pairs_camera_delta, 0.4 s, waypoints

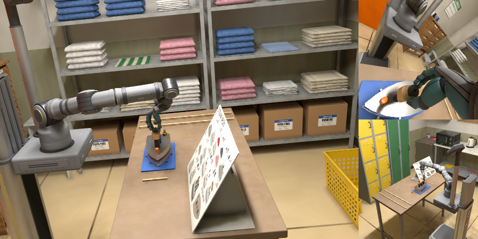R -102 38 1512, 10 92 37, -71 -19 67, 31, tips 13 18 104, 20 61 105, 6 61 105. Base. Camera 728, -9 -93 -36

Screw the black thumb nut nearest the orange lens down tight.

position x=-1 y=+1 z=+1 rotation rx=-0.4 ry=-1.1 rz=+0.2 grip=-10 thumb thumb_x=+0 thumb_y=+5 thumb_z=+0 index index_x=+0 index_y=-5 index_z=+0 middle middle_x=+0 middle_y=-6 middle_z=+0 | base forward=+0 left=+0 turn_left=+0.0
